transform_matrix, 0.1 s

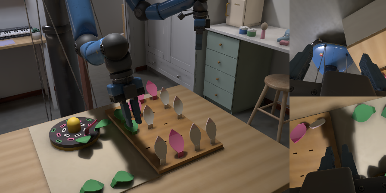R 399 -614 139, 24 -20 -95, -78 -62 -7, 18. L 571 22 191, 0 0 -100, 0 -100 0, 94. Base. Camera 581 -1303 581, -18 87 -45, 98 19 -3
right matrix: 0.580 -0.779 0.240 0.399 -0.756 -0.624 -0.197 -0.614 0.303 -0.068 -0.951 0.139; gripper: 0.018
left matrix: 1.000 0.000 0.002 0.571 0.000 -1.000 0.002 0.022 0.002 -0.002 -1.000 0.191; gripper: 0.094
base: 0.000 0.000 0.000

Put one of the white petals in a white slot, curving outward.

right matrix: 0.838 -0.503 0.214 0.422 -0.465 -0.862 -0.204 -0.625 0.287 0.071 -0.955 0.141
left matrix: 1.000 0.000 0.002 0.571 0.000 -1.000 0.001 0.022 0.002 -0.001 -1.000 0.191
